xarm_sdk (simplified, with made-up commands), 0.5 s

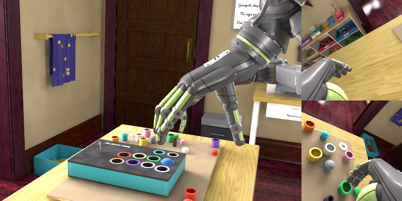R 451 -474 74, 0 2 -100, 74 -67 -1, 37, tips 15 21 124, 23 73 125, 6 73 126, -10 40 66, -21 39 59. L 423 266 293, 0 0 -100, -100 0 0, 96, tips 15 12 123, 21 -106 124, 4 -106 125, -13 -107 122, -28 -104 102. Base. Camera 469 773 461, 6 -97 -23, -100 -8 5
right.set_servo_cartesian([451.4, -474.1, 73.6, -179.3, -0.6, 47.9])
right.set_gripper_position(332)
right.move_thumb(15.0, 20.5, 124.5)
right.move_index(23.4, 73.0, 125.2)
right.move_middle(6.2, 73.0, 125.5)
right.move_ring(-9.7, 40.1, 65.6)
right.move_little(-21.5, 39.4, 59.1)
left.set_servo_cartesian([422.8, 266.0, 292.9, 179.8, -0.1, -90.0])
left.set_gripper_position(850)
left.move_thumb(15.1, 12.0, 123.1)
left.move_index(21.1, -105.7, 124.2)
left.move_middle(4.0, -106.2, 125.3)
left.move_ring(-12.5, -106.9, 121.5)
left.move_little(-28.1, -104.4, 102.2)
base.move(0.0, 0.0, 0.0)

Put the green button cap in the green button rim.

right.set_servo_cartesian([447.5, -539.0, 49.4, -179.5, -0.6, 40.1])
right.set_gripper_position(330)
right.move_thumb(15.1, 20.6, 124.5)
right.move_middle(6.1, 73.1, 125.5)
right.move_ring(-9.7, 40.2, 65.2)
right.move_little(-21.3, 39.4, 59.2)
left.set_servo_cartesian([422.6, 265.6, 293.0, 179.9, -0.1, -90.0])
base.move(0.0, -0.1, 0.0)
